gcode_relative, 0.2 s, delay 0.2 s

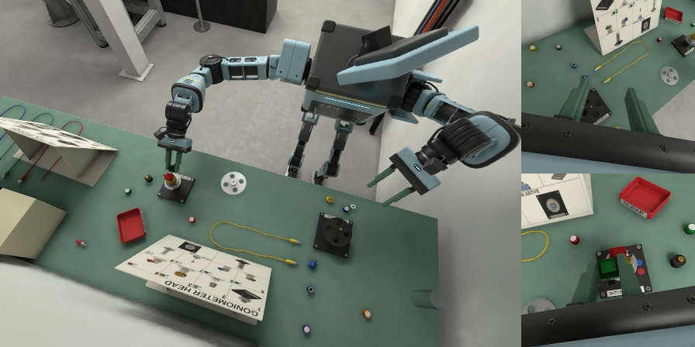R 596 -574 151, 73 2 -68, 3 -100 0, 25. L 606 88 404, 49 -50 -71, -71 -70 -1, 48. Base. Camera 915 -157 986, -42 -10 -90, -28 96 3

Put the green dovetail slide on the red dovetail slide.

T1 G91 G1 X0.1 Y-0.5 Z-0.3 A0.0 B0.0 C0.0 S13.9
